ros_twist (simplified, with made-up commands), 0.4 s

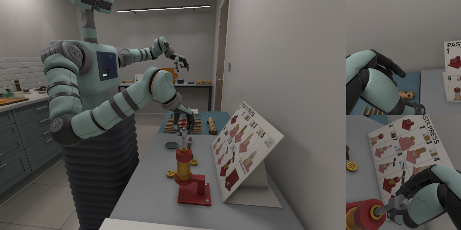R 475 -299 262, 1 -3 -100, 77 63 -1, 21, tips 13 22 104, 18 56 105, 4 56 105. L 438 200 441, 24 -43 -87, -87 -50 0, 34, tips 13 -7 105, 13 -71 105, 5 -36 62. Base. Camera 509 -828 499, -12 94 -32, 99 13 -2

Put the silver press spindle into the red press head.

right_twist: {linear: {x: 0.004, y: 0.000, z: -0.002}, angular: {x: 0.00, y: 0.01, z: -2.02}}
right_gripper: {position: 0.007}
right_thumb: {thumb_x: 0.000, thumb_y: 0.000, thumb_z: 0.000}
right_index: {index_x: 0.000, index_y: 0.000, index_z: 0.000}
right_middle: {middle_x: 0.000, middle_y: 0.000, middle_z: 0.000}
left_twist: {linear: {x: 0.000, y: 0.000, z: 0.000}, angular: {x: 0.00, y: 0.00, z: 0.00}}
left_gripper: {position: 0.034}
left_thumb: {thumb_x: 0.000, thumb_y: 0.000, thumb_z: 0.000}
left_index: {index_x: 0.000, index_y: 0.000, index_z: 0.000}
left_middle: {middle_x: 0.000, middle_y: 0.000, middle_z: 0.000}
cmd_vel: {linear: {x: 0.000, y: 0.000}, angular: {z: 0.000}}
